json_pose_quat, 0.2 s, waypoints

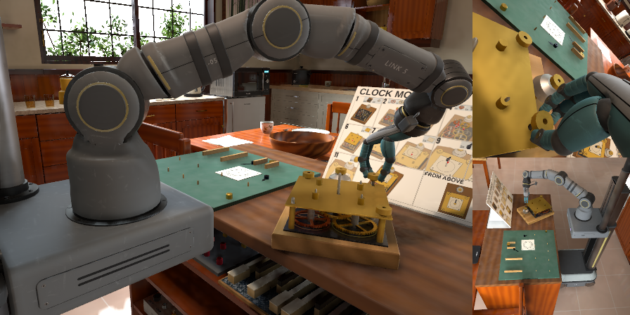R 526 -187 108, 0 0 -100, 21 98 0, 16, tips 13 25 104, 20 55 105, 5 53 105. Base. Camera -145 -499 323, 65 71 -26, 74 -67 1
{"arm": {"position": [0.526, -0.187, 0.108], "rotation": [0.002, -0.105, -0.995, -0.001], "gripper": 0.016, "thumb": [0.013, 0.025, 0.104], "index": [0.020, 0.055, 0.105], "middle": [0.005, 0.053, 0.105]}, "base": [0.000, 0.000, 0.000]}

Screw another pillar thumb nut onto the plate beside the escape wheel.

{"arm": {"position": [0.526, -0.187, 0.100], "gripper": 0.002, "thumb": [0.015, 0.040, 0.099], "index": [0.019, 0.046, 0.102], "middle": [0.005, 0.047, 0.103]}}
